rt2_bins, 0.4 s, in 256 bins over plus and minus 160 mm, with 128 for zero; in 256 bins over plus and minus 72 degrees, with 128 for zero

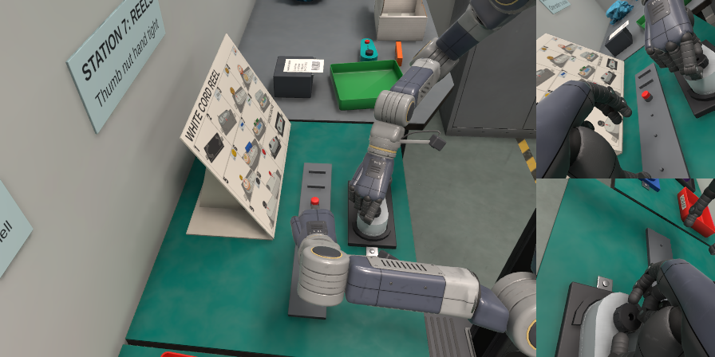R 334 25 59, 0 -1 -100, 37 93 -1, 21, tips 17 22 106, 17 72 108, 7 44 74, -10 40 64, -22 40 58. L 451 166 122, 4 -34 -94, -9 94 -34, 65, tips 15 -7 125, 24 -87 126, 7 -86 125, -10 -40 66, -21 -39 60. Base. Camera 459 691 794, 12 -72 -69, -99 -11 -6

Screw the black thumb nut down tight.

0 128 130 128 129 127 207 198 128 128 128 128 128 128 128 128 128 128 128 130 128 128 129 128 128 128 128 128 128 83 128 128 128 128 128 128 128 128 128 128 128 128 128 128 128 128 128 128
